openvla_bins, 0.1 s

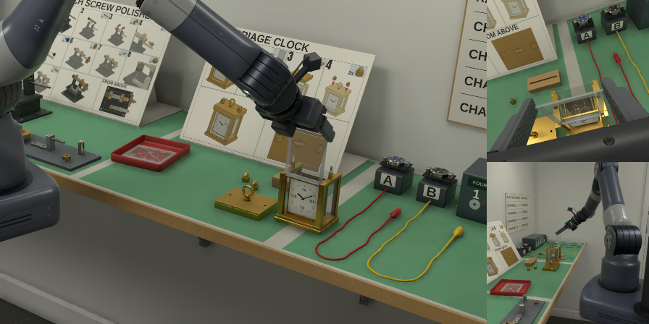R 119 -60 1496, 38 33 86, 85 25 -47, 79. Camera 697, 6 -93 -37

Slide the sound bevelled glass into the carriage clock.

128 128 128 128 128 128 170
